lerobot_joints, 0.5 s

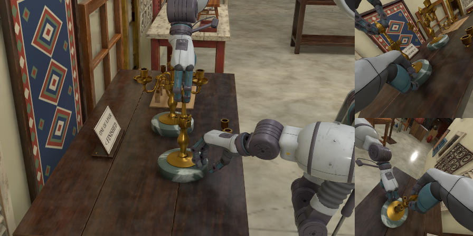R joints 99 18 -101 105 87 -43 -4, 506 219 259, 0 -1 -100, -2 100 -1, 20, tips 22 36 153, 30 78 155, 5 77 155. L joints -20 34 2 124 49 -31 -23, 429 261 48, 35 -18 -92, -81 45 -39, 14, tips 21 -41 153, 30 -75 154, 6 -76 155. Torso joints 548. Camera 371 1400 741, 12 -90 -43, -99 -14 1
{"right_j1.pos": 98.6, "right_j2.pos": 17.7, "right_j3.pos": -101.4, "right_j4.pos": 105.5, "right_j5.pos": 86.7, "right_j6.pos": -42.9, "right_j7.pos": -4.0, "right_grip.pos": 17, "right_thumb_x.pos": 21.6, "right_thumb_y.pos": 36.4, "right_thumb_z.pos": 153.0, "right_index_x.pos": 29.8, "right_index_y.pos": 77.8, "right_index_z.pos": 154.6, "right_middle_x.pos": 5.1, "right_middle_y.pos": 76.7, "right_middle_z.pos": 154.5, "left_j1.pos": -20.3, "left_j2.pos": 34.4, "left_j3.pos": 2.2, "left_j4.pos": 124.5, "left_j5.pos": 49.4, "left_j6.pos": -30.8, "left_j7.pos": -23.2, "left_grip.pos": 12, "left_thumb_x.pos": 21.3, "left_thumb_y.pos": -41.0, "left_thumb_z.pos": 153.3, "left_index_x.pos": 30.1, "left_index_y.pos": -74.6, "left_index_z.pos": 154.1, "left_middle_x.pos": 6.0, "left_middle_y.pos": -75.8, "left_middle_z.pos": 154.6, "t1.pos": 548.4}

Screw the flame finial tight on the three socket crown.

{"right_j1.pos": 93.9, "right_j2.pos": 17.4, "right_j3.pos": -97.6, "right_j4.pos": 114.8, "right_j5.pos": 49.3, "right_j6.pos": -60.5, "right_j7.pos": 55.2, "right_grip.pos": 5, "right_thumb_x.pos": 21.5, "right_thumb_y.pos": 50.7, "right_thumb_z.pos": 149.9, "right_index_x.pos": 29.2, "right_index_y.pos": 67.8, "right_index_z.pos": 151.7, "right_middle_x.pos": 5.8, "right_middle_y.pos": 72.0, "right_middle_z.pos": 152.7, "left_j1.pos": -19.7, "left_j2.pos": 34.3, "left_j3.pos": 1.7, "left_j4.pos": 123.6, "left_j5.pos": 49.3, "left_j6.pos": -31.7, "left_j7.pos": -22.9, "left_grip.pos": 10, "left_thumb_x.pos": 21.3, "left_thumb_y.pos": -40.8, "left_thumb_z.pos": 153.1, "left_index_x.pos": 30.1, "left_index_y.pos": -74.7, "left_index_z.pos": 154.1, "left_middle_x.pos": 5.9, "left_middle_y.pos": -72.6, "left_middle_z.pos": 155.3, "t1.pos": 547.5}
